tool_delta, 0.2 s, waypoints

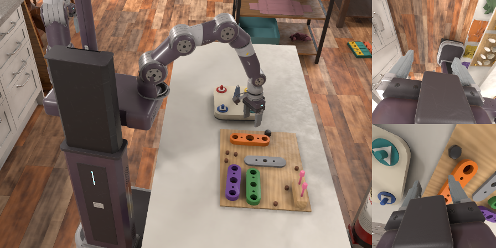R 309 1146 1398, 3 100 -1, 52 -2 -85, 66. L -564 932 1822, 0 100 0, 98 0 -22, 94. Base. Camera 1219, 1 64 76, 100 -1 0

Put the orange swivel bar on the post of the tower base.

R478522505501498555500 L500500500500500500500 B500500500
